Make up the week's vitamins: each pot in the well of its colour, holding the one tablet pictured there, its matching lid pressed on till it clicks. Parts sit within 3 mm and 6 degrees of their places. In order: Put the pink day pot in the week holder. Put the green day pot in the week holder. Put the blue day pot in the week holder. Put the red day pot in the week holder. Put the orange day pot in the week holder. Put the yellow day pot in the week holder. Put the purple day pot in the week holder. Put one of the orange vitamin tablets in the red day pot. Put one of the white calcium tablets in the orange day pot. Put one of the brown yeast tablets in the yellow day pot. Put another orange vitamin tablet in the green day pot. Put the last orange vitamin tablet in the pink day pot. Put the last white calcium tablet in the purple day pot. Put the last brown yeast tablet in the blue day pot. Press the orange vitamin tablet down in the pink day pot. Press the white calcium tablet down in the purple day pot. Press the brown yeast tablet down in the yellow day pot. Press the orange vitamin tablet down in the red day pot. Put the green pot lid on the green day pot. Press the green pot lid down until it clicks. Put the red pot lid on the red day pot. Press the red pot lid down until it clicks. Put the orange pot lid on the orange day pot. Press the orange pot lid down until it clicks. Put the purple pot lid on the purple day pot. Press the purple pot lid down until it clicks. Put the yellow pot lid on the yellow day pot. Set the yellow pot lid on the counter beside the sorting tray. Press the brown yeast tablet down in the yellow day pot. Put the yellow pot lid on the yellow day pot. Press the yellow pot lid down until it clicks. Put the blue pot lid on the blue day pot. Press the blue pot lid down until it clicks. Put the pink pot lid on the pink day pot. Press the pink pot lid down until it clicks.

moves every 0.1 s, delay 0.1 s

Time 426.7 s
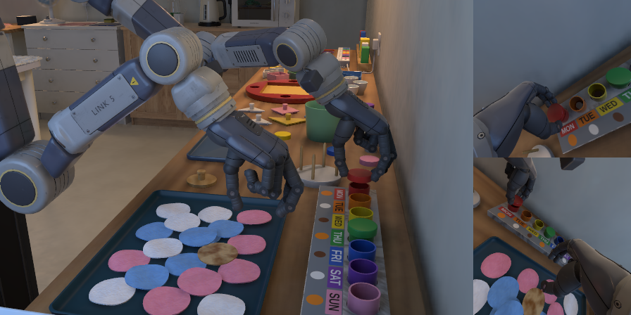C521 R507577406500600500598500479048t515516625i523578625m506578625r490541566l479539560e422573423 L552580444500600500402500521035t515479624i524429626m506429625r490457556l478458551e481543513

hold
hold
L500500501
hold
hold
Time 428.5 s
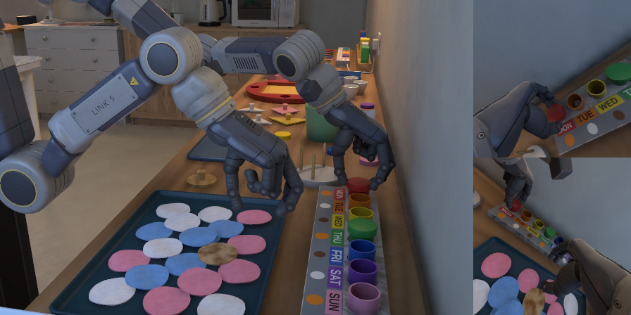C521 R507577406500600500598500479048t515516625i523578625m506578625r490541566l479539560e422573423 L552585444500600499402500521035t515479624i524429626m506429625r490457556l478458551e480544514

L499497501t500502500i500498500m500498500
L499496501t500503500i500496500m500496500
L498492501t500504500i500496500m500496500
L495489501i500495500m500496500r500502504l500501504
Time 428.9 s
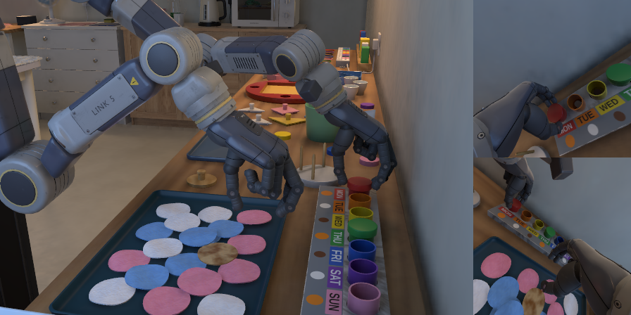C521 R507577406500600500598500479048t515516625i523578625m506578625r490541566l479539560e422573423 L552584444501600499402501521040t515482624i524427626m506426625r490457556l478458550e480544514

L486492503m500497500r500501503l500501503
L478497505501500500500i499498500r500502506l501502505
L482502504r500501504l500500503
L491505502l500500503
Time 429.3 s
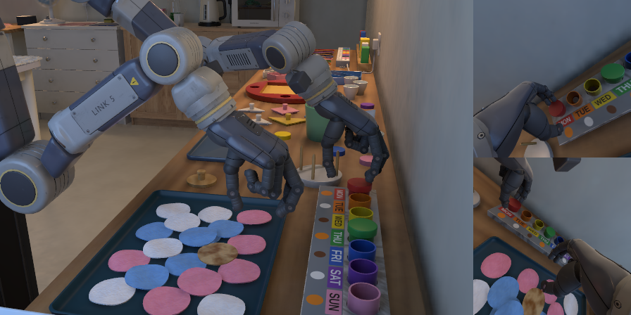C521 R507577406500600500598500479048t515516625i523578625m506578625r490541566l479539560e422573423 L547581445501600500402501521048t515485624i524422626m506422625r490459560l478460554e479547516

L497507501r500500502l500500503
L499509501r500500502l500500502
L499512501r500500502l501500501
L498516501m500499501r500500502l501500501
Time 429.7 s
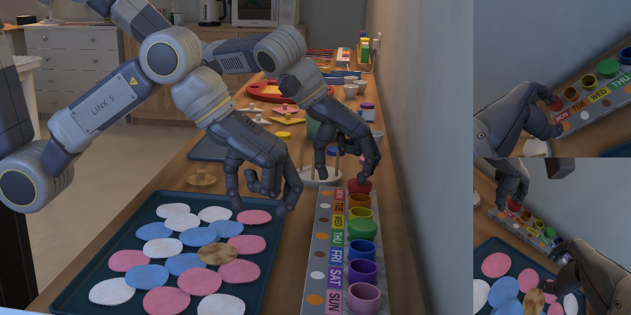C521 R507577406500600500598500479048t515516625i523578625m506578625r490541566l479539560e422572423 L545582446501600499402502521048t515485624i523422626m506422625r490460563l478460558e478549517

L498520501i501499500m500498501r500500502
L498522502i501498500l500501501
L497522502m500496502
L497522502i501496501
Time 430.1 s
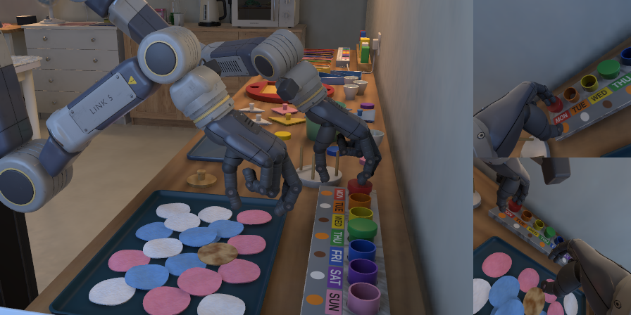C521 R507577406500600500598500479048t515516625i523578625m506578625r490541566l479539560e422572423 L546583445505600498402505521046t515485624i523424624m506425624r490460566l479460559e477549518

Lm501494503
Li501495502
L496519502i502494502m501493504
L496507502m501492504
L497494502502499506500t500501500i502492501m500490503
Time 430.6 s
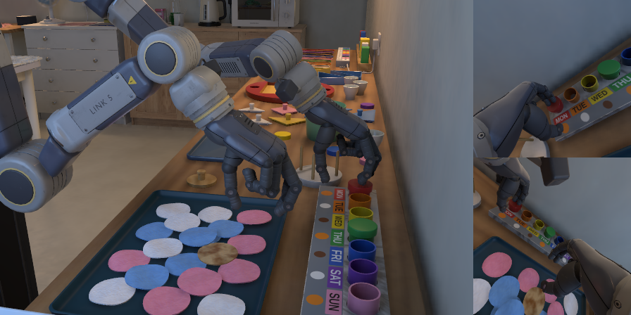C521 R507577406500600500598500479048t515516625i523578625m506578625r490541566l479539560e422572423 L546583445506600498402506521046t515485624i523424625m506425624r490460566l478461560e477550518

L500486504502498505500
L502481509501496502500i499500500e508490502
L506482524500494501500i499503500m500503499
L512488539500491501500m500505498
